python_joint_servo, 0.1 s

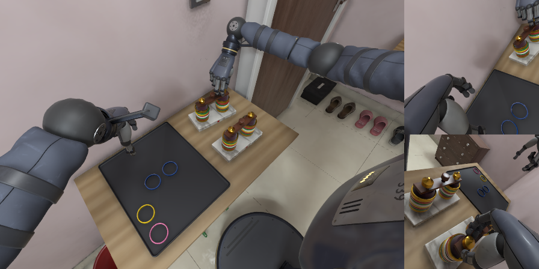R joints 63 26 -49 48 91 -96 -93, 606 -214 132, 0 0 -100, -31 95 0, 28, tips 15 25 125, 24 68 125, 7 69 126, -10 40 66, -21 39 60. L joints 92 59 -93 114 70 -57 36, 540 199 253, 0 0 -100, -90 43 0, 64, tips 15 -7 124, 24 -86 126, 6 -86 126, -10 -40 66, -21 -38 59. Torso joints 751. Base. Camera 209 222 645, 45 -35 -82, -65 -76 -3
right.servo_j([1.095, 0.459, -0.857, 0.841, 1.583, -1.668, -1.629])
right.gripper.move(0.028)
right.move_thumb(0.015, 0.025, 0.125)
right.move_index(0.024, 0.068, 0.125)
right.move_middle(0.007, 0.069, 0.126)
right.move_ring(-0.010, 0.040, 0.066)
right.move_little(-0.021, 0.039, 0.060)
left.servo_j([1.597, 1.036, -1.616, 1.989, 1.215, -0.992, 0.624])
left.gripper.move(0.064)
left.move_thumb(0.015, -0.007, 0.124)
left.move_index(0.024, -0.086, 0.126)
left.move_middle(0.006, -0.086, 0.126)
left.move_ring(-0.010, -0.040, 0.066)
left.move_little(-0.021, -0.038, 0.059)
torso.move(0.751)
base.move(0.000, 0.000, 0.000)

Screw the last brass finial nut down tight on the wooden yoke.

right.servo_j([1.095, 0.460, -0.857, 0.842, 1.582, -1.668, -1.628])
right.gripper.move(0.019)
right.move_thumb(0.015, 0.031, 0.125)
right.move_index(0.024, 0.064, 0.126)
right.move_middle(0.007, 0.063, 0.126)
right.move_ring(-0.010, 0.041, 0.066)
right.move_little(-0.021, 0.039, 0.059)
left.move_thumb(0.014, -0.007, 0.124)
left.move_index(0.023, -0.086, 0.126)
left.move_ring(-0.010, -0.040, 0.065)
left.move_little(-0.020, -0.039, 0.058)
